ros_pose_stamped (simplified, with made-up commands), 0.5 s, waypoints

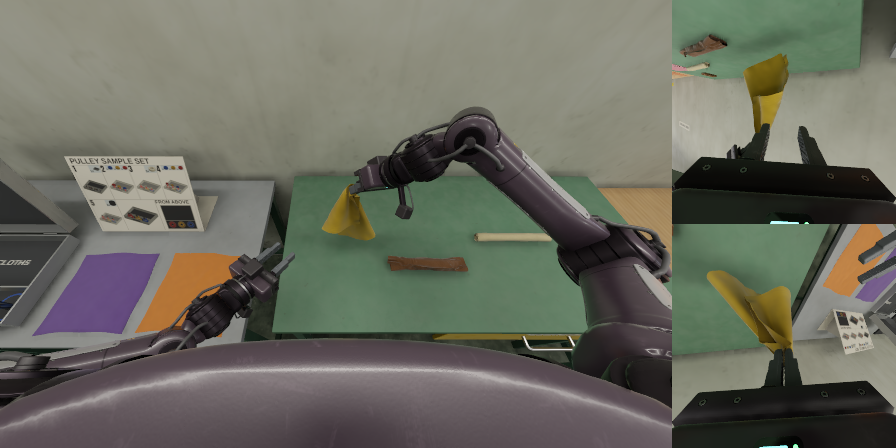R 520 -50 1212, 35 52 -78, -43 83 36, 2. L 388 137 1117, 80 -56 -24, 57 82 0, 40. Base. Head 0 56. Camera 126 1 1643, 56 0 -83, 0 -100 0
right_pose: {position: {x: 0.5202, y: -0.0505, z: 1.2125}, orientation: {x: -0.172, y: 0.926, z: 0.239, w: 0.236}}
right_gripper: {position: 0.0023}
left_pose: {position: {x: 0.3881, y: 0.1369, z: 1.1171}, orientation: {x: 0.236, y: 0.750, z: -0.185, w: 0.589}}
left_gripper: {position: 0.0396}
base: {forward: 0.0000, left: 0.0000, turn_left: 0.000}
head: {pan: -0.002, tilt: 0.978}

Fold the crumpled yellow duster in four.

right_pose: {position: {x: 0.5195, y: -0.0475, z: 1.2377}, orientation: {x: -0.023, y: 0.932, z: 0.317, w: 0.176}}
right_gripper: {position: 0.0000}
left_pose: {position: {x: 0.3850, y: 0.1341, z: 1.1195}, orientation: {x: 0.235, y: 0.745, z: -0.187, w: 0.596}}
base: {forward: -0.0001, left: 0.0000, turn_left: 0.000}
